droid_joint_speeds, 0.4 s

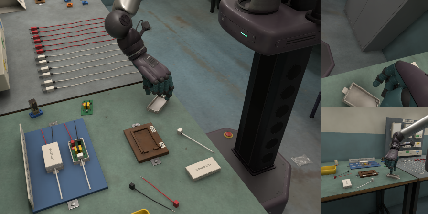R joints 43 76 61 98 -36 62 -103, 430 71 46, 0 0 -100, -64 77 0, 32, tips 15 14 124, 15 79 125, 6 44 74, -10 40 66, -22 39 60. Torso joints 730. Base. Camera 720 787 615, -30 -72 -63, -92 39 0

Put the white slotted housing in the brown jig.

[-0.01, 0.01, -0.01, 0.00, -0.01, -0.01, 0.00, 0.67, 0.000, 0.000, 0.000, 0.000, 0.000, 0.000, 0.000, 0.000, 0.000, 0.000, 0.000, 0.000, 0.000, 0.000, 0.000, 0.000, 0.000, 0.000, 0.000]
